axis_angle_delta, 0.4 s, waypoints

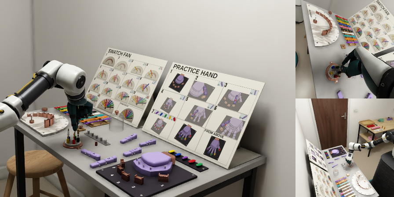R 450 -297 63, 0 0 -100, 72 69 0, 0, tips 15 37 124, 16 55 125, 7 44 69, -10 41 62, -22 40 56. Base. Camera -200 -1371 509, 65 71 -26, 75 -66 5

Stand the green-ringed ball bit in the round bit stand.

position: -0.2 0.0 -1.1; thumb: 0.0 0.2 -0.1; index: 0.0 -0.1 -0.1; middle: 0.0 0.0 0.0; ring: 0.0 0.0 0.0; little: 0.0 0.0 0.0
base: 0.0 0.0 0.0
